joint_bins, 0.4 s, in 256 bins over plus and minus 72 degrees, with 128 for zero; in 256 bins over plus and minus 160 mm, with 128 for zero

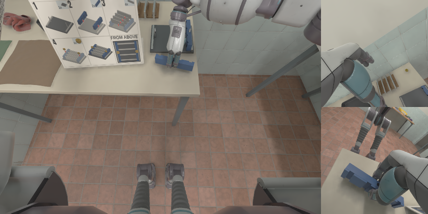R joints 107 33 -96 91 119 -90 -107, 617 -71 55, -1 0 -100, -96 29 1, 19, tips 22 38 153, 29 77 154, 5 77 154. L joints 122 10 -46 67 45 -108 38, 866 0 587, 0 0 -100, -100 0 0, 119, tips 22 14 152, 30 -130 154, 6 -130 154. Torso joints 461. Base. Head 0 69. Camera 183 0 553, 36 0 -93, 0 -100 0

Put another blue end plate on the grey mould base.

129 128 129 128 129 127 129 9 128 128 128 128 128 128 128 128 128 128 128 128 128 128 128 128 255 128 128 128 128 128 128 128 128 128 128 128 128 128 128 128
